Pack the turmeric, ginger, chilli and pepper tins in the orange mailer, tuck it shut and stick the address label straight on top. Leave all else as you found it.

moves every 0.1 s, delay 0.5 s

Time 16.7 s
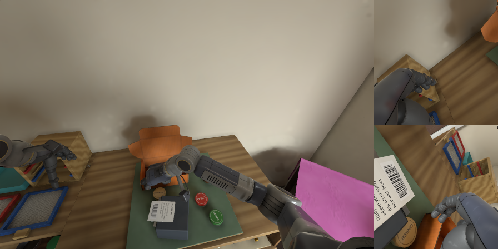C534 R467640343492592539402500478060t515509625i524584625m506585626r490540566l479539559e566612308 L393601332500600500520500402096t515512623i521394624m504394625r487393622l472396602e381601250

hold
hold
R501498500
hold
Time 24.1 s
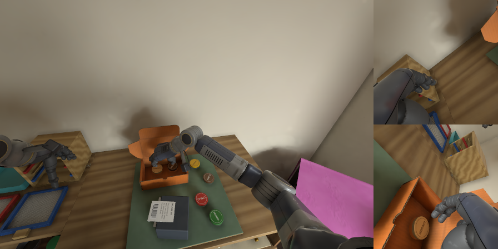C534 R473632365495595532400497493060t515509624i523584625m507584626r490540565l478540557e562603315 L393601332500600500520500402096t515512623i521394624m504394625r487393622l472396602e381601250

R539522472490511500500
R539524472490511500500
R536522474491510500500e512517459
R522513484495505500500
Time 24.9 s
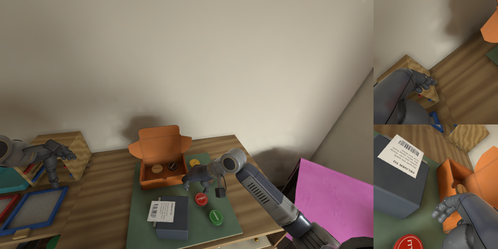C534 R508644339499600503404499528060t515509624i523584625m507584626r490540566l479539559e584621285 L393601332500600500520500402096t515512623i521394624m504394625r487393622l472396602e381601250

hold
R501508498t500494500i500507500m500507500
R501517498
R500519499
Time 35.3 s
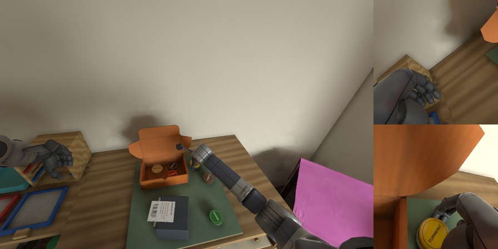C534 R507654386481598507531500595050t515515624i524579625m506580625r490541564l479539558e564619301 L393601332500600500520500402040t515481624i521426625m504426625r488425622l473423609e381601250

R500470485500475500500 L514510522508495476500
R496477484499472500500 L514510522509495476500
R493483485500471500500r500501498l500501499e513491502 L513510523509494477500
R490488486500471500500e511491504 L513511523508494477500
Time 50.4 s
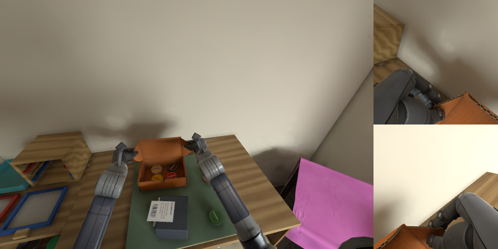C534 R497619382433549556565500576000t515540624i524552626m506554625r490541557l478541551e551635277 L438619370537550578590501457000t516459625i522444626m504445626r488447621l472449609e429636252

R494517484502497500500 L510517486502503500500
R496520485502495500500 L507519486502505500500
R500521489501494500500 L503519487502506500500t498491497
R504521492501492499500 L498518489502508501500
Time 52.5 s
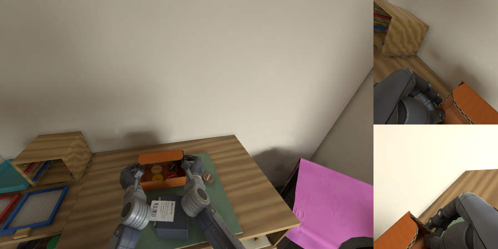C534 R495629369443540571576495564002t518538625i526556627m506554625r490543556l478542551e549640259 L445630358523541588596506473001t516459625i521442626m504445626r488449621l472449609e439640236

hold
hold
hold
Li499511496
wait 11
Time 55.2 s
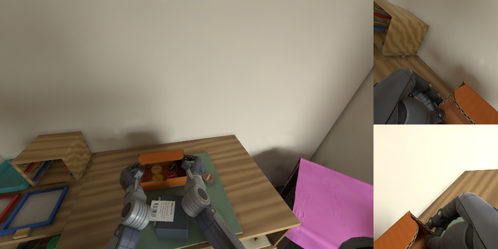C534 R495629369443540572577495564002t518538625i526556627m506554625r490543556l478542551e549640259 L445630358523541588596506473001t515460625i521442626m504446625r488449621l472449609e439640236

L494494480t499522500i500480499m500482500r500483501l499480501
L484488481500501500500t500521500i500483500m500482500r500480501l501479501
L474483488499503499500m500487500r500484500l500485500
L474484502495509498500m500493500l501491499
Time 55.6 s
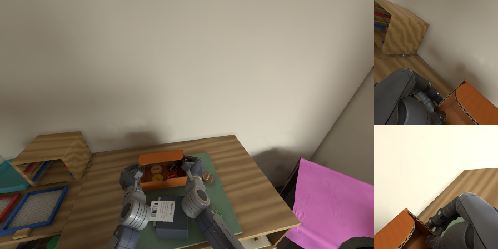C534 R495631369443540571576495564002t516539625i526556627m506554625r490543556l478542551e549640258 L445631358523542588596505472006t516462625i521439626m504443625r488446621l473446609e439640235

L480487514492515497500
L486490523490520497500e473496539
L490493528488523496500
L492494531487525496500
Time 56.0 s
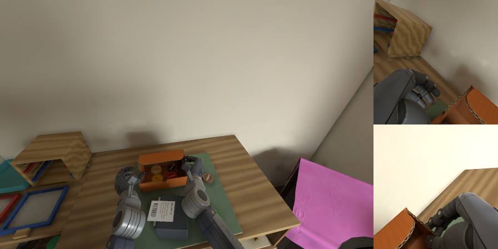C534 R495631369443540571576495564001t516539625i526556627m506554625r490543556l478542551e549640258 L441628351524542587596505471048t515484625i521419625m504423625r488425622l471422610e442640228

L495494532487527495500
L500495533486528495500
L507497532485528495500
L514499530486527495500
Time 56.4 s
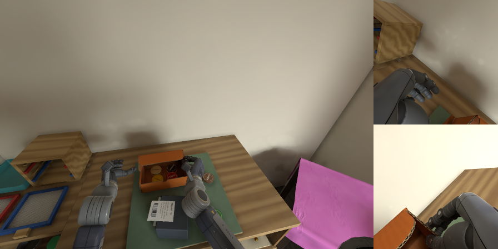C534 R495631369442540571576495564001t516539625i526556627m506554625r490543556l478542551e549640258 L433622356543549576588497452060t515491625i522416625m504416625r488415622l472413609e436639238

L521502528487525496500
L529503525489522496500
Rt497510496i495485494m500498499 L537504520492517497500
L544505516494511499500
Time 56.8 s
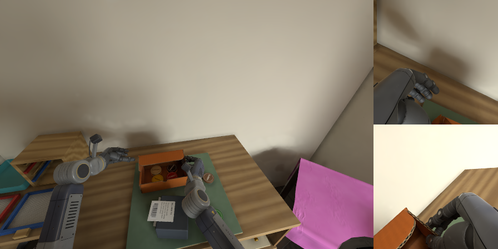C534 R495631369443540571576495564001t516539625i526556627m506554625r490543556l478542551e549640258 L432621369571557541561479424060t515491625i522416625m504416625r488415622l472413609e417628261

L549505513496506499500
L547506508498503499500
L537510503498502500500
L524513498498501500500
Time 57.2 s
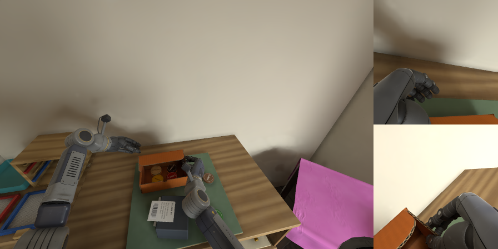C534 R495631369443540571576495564001t516539625i526556627m506554625r490543556l478542551e549640257 L440621380583555500527459413060t515491625i522416625m504416625r488415622l472413609e411609283

L511514493498500500500
L503513491498499500500
Rt498510497
hold
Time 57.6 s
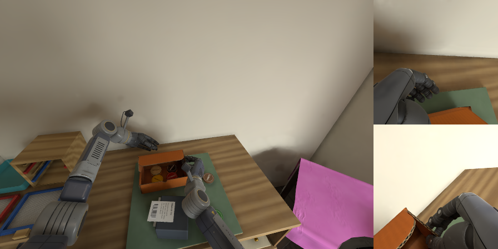C534 R495631368442540571576495565001t516539624i526556627m506554625r490543556l478542551e549640257 L460623385584553486515453413060t515491625i522416625m504416625r488415622l472413609e421602292

Lt497500499
hold
Lt496501499
Rt498508498i496488496m500499500 Lt496504500i499497500m500497500r500497500l500497500
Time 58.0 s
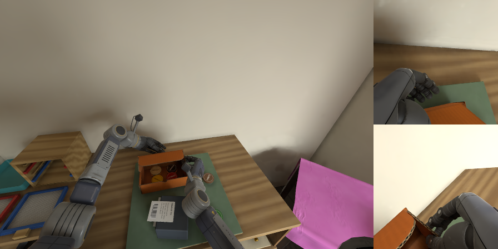C534 R495631368442540571576495565001t516539624i526556627m506554625r490543556l478542551e549640257 L467629383584552484514450414060t516491625i522416625m504416625r488415622l472413609e424604292

R499505499t499503499i498496499 L500500498t496513500i499490500m500490500r500490500l501494499
R499504498t500499500i500501500m500501500 L499499496500499500500t496515500i500491500l501495498
R499502498t500498500i500503500m500502500 L500498496t497514499l500495498
R500500497t500497500i501504500m500504500 L500497496500499500500t498510499e495501498
R501498494t500496500i500505500m500505500 L501497496501499500500t499506499
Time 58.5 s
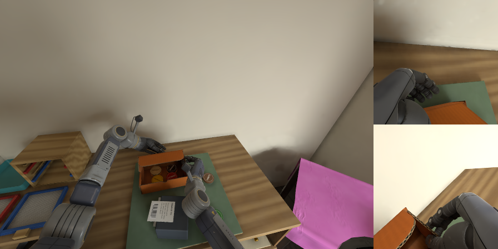C534 R495631368442540571576495565001t516539624i526556627m506553625r490543556l478542551e549640257 L467629383584552483514450415059t516490624i521416625m504416625r488415622l472413609e424605291

R502497490500499500500t500489499i499513499m500511500r500499502l500499501 L500498496501499500500t499503499
R505495485t499489500m500512501r500498506l501498505 L499498495500498500500t499500499
R509495480i499508499r500499504l500498504 L499498495t500499499
R515489479r500497504l501498506 L500498496500499500500t499499500
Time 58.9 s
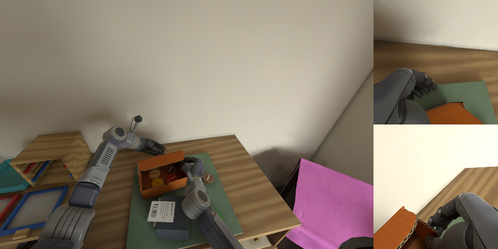C534 R495632368442541570576495565004t516537625i526557627m506555625r490543556l478542551e550640256 L467629382584552484515450415082t513503624i521406626m504406625r488406622l473408608e423606290

R521482480500499499500i499500500r500498504 L500498496501499500500t499499500
R520480483499494496500l501500504 L501500497501499500500t499499500
R515481486498488491500 L501503497
R509484489497482486500r500500502 L501506497t498499500
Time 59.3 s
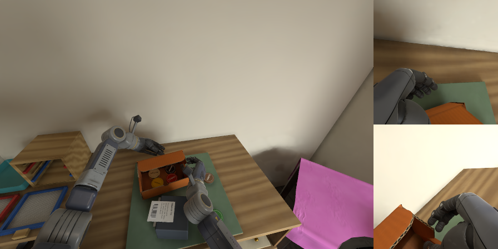C534 R496630364442542570575495566024t516528624i525568626m506565625r490542558l478541552e550640252 L466628381584552486517450415084t514505624i521406626m504406625r488406622l473405607e421607289

R504488490496478483500r500501502 L502509498
R500489492496474480500 L502509498
R497490492497471479500 L501508497t497500500
R493491492499470479500 L501509497t495499500
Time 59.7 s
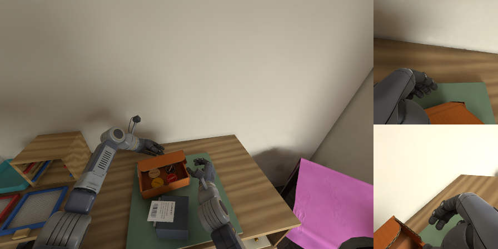C534 R504623355439545565570493571031t515524625i524570626m506569626r490539564l479539559e549639241 L466627380585552488519450415081t516503624i521406626m504406625r488406622l473405607e421608288

R491492492501471478500 L501509497
R490494493503471478500 Lt493499500
R489495494505471480500 L502505497t491499500
R487496494509471481500e510492532 Lt490498500
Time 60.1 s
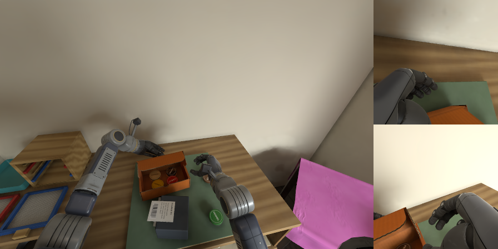C534 R505618350436565540538482591030t515524625i524570626m506569626r490540566l479539559e548640245 L466630380585552488519450416080t518502624i521406626m504406625r488406622l473405607e421609287

R486497495511471482500 Lt489498500
R485499495513472483500 Lt488497500
R483499495515471485500 Lt487497500
R481500494516471487500m500503500 Lt486497499
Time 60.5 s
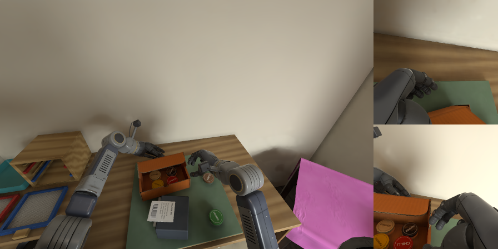C534 R502616346448584516489475596030t515524625i524570626m506569626r490540566l479539559e550639263 L466632380585551488519449416081t520502624i521406626m504406625r488406622l473405607e422610286

R481501495517471488500 Lt486497499
R480501495519471491500m500505501 Lt485497499
R479502495520471494500m500507502 Lt484497499
R479503496520471496500
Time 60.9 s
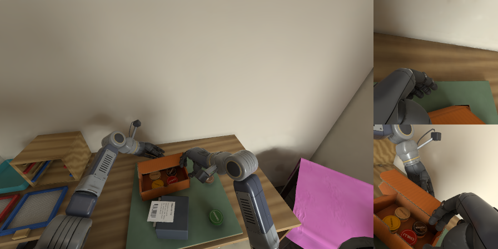C534 R496615344467593513442469575030t515524625i524570626m506567625r490540566l479539559e553636275 L466632380585551488519449416081t519502625i521406626m504406625r488406622l473405607e421610286

R479503496521471498500m501509503 L502505496t484497498
R478503497521471501500 Lt483498498
R477504497521471502500m500508503 Lt483498498
R477504497521470502500 Lt483499498
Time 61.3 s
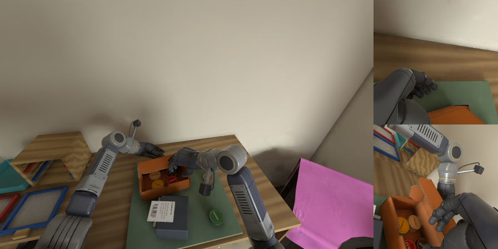C534 R488616342474593526412466532028t515524625i524570626m506565624r490540566l479539559e555634281 L466632380585551488519449416080t518501625i521406626m504406625r488406622l473405607e421610287

R479504496520471502500m499502500 Lt483499498
R487502497514482501500m500497499
Rm500495499 Lt483500498
R500499499501499500500m500496499
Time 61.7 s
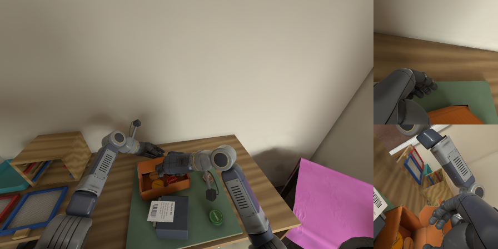C534 R478617341461583540408466480032t515524625i524570626m507571626r490540566l479539559e555633283 L466632380585551488519449416078t517499624i521406626m504406625r488406622l473405607e421610287

hold
R502500499
R519502498499502503500 Lt485502498
R540505498499503505500 Lt487502498
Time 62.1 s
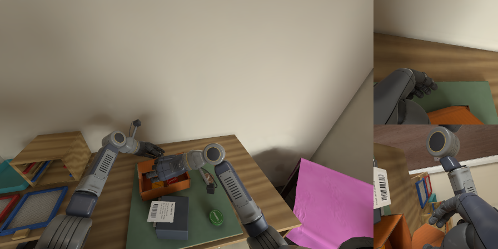C534 R470618340445572543422474444032t515524625i524570626m506573626r490540566l479539559e555630287 L466632380585551488519449416078t516499624i521406626m504406625r488406622l473405607e422610286

R549507501499504506500m500499500 Lt489502498
R549508505499504506500 Lt492502498
R547509511498504506500 Lt494503498
R545511517498504507500 Lt496503499
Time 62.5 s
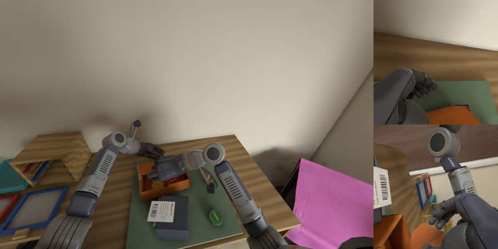C534 R471618340445572542422473443031t515524625i524570626m506570626r490540566l479539559e555630287 L466633380585551488519449416078t511499624i521406626m504406625r488406622l473405607e422610286

R541512520498505507500e509499497 Lt499502499
R537511520499505506500 Lt501501500
R526510522499504505500 Lt503500500
R513510524499503504500 Lt504499501
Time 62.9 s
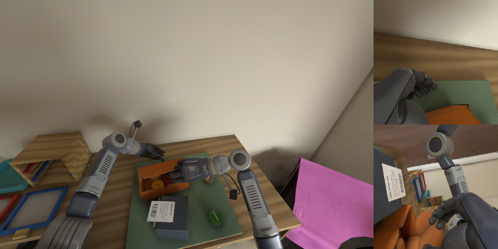C534 R491621342441567545422465449031t515524625i524570626m506570626r490540566l479539559e558635275 L466633379585552488519450416078t508499624i521406626m504406625r488406622l473405607e421611286

R501509526500502502500 Lt505499501
R493508527500502502500 Lt504499501
R488508527 Lt504499501
R487507526500501502500
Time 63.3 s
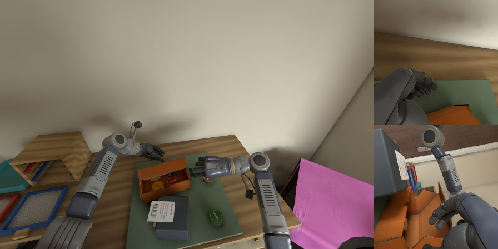C534 R509626351437561548423455455031t515524625i524570626m506569626r490540566l479539559e561635273 L466634379584552488519450416081t507502623i521406626m504406625r488406622l473405607e421611286

R491504516 Lt502500500
hold
R500499499
hold
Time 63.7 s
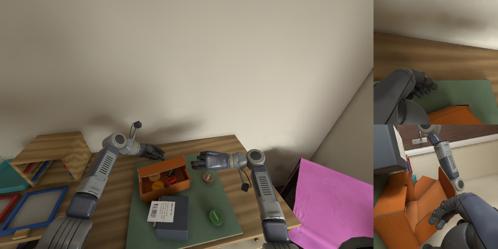C534 R508630364436559548423451458031t515524625i524570626m506569626r490540566l479539559e563633279 L466634379584552488519450416080t513501624i521406626m504406625r488406622l473405607e422611286

R500497498
R502480496501497497500
R504461493501494494500 Lt499502500
R502453490503493493500
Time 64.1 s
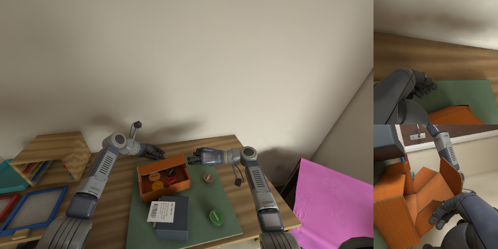C534 R505632370435558549424450458031t515524625i524570626m506569626r490540566l479539559e562630285 L466634379584552488519450415079t516500625i521406626m504406625r488406622l473405607e422611285

R496455486504493493500e511484519
R486461481505494492500 Lt499502499
R478467478507495492500
R469477477507496493500 Lt498502499
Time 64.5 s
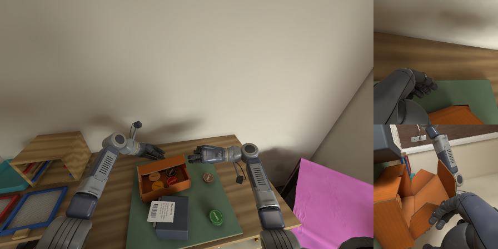C534 R506626369435560548424453455031t515524625i524570626m506569626r490540566l479539559e563629286 L466634379584552488519450415079t516500625i521406626m504406625r488406622l473405607e422611285

R462487478505497495500
R457496480503497497500
R454502482502497498500
R454504482502498498500
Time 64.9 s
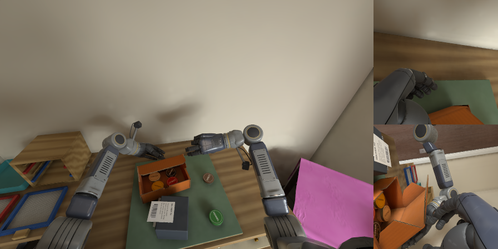C534 R502608362439564546423466446031t515524625i524570626m506569626r490540566l479539559e567624294 L466634379584552488519450415079t516500624i521406626m504406625r488406622l473405607e421611285

R456505482
R469510487500499499500 Lt497502500
R484514493500499499500
R495515495499499499500
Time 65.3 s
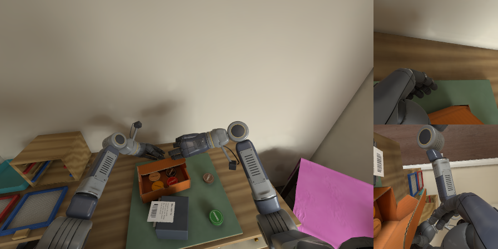C534 R485604353441566547424475440031t515524625i524570626m506569626r490540566l479539559e563623297 L466634379584552488519450416079t516500624i521406626m504406625r488406622l473405607e422611285

R501514494498498499500
R504513493497497499500e504503496
R503513493497497500500t502500500e504503496
R503513493497498500500 Lt501499500
